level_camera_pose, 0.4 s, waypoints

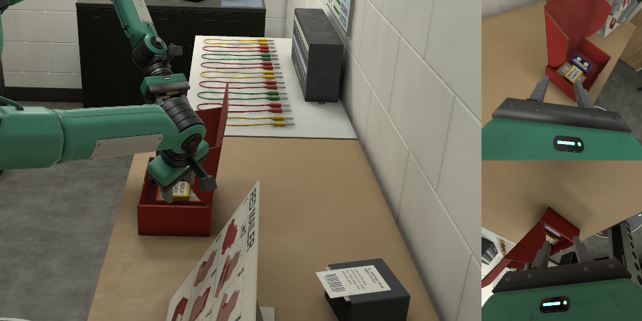R -98 606 1118, -5 85 53, -67 36 -65, 47. L -128 618 1489, 42 59 -69, -83 -6 -56, 53. Base. Camera 773, 2 44 90, 100 -4 0
R476652529495585553433536435047 L468655622542559431417494444053 B500500500

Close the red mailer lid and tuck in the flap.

R487651537497553585404521483051 L488651620507542409400508496053 B500500501
